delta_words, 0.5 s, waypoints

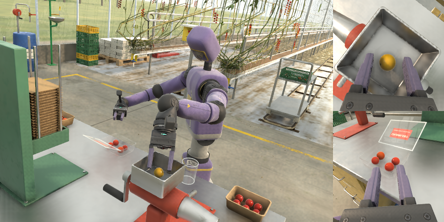R -174 558 1274, 3 7 -100, -100 0 -3, 24. L 31 414 657, -4 77 -64, -100 1 7, 44. Camera 657, 4 36 93, 99 -12 0

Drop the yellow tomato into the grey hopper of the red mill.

R right 0 tipaway 0 L right 6 up 28 away 13 tipaway 0
